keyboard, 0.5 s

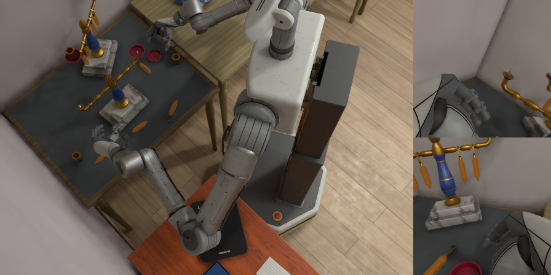R -325 1649 1120, -35 74 -57, -85 0 53, 47, tips 11 7 134, 17 94 135, 7 47 80, -11 43 71. L -471 1509 660, -3 54 84, 100 0 4, 29, tips 15 -28 134, 24 -73 136, 7 -74 136, -11 -75 132. Base. Camera 1702, -6 92 38, 100 7 0

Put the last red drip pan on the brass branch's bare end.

R> a14 f30 s24 x9 thumb 0 5 1 index 0 -4 0 ring 0 0 1 L> f1 s1 x1
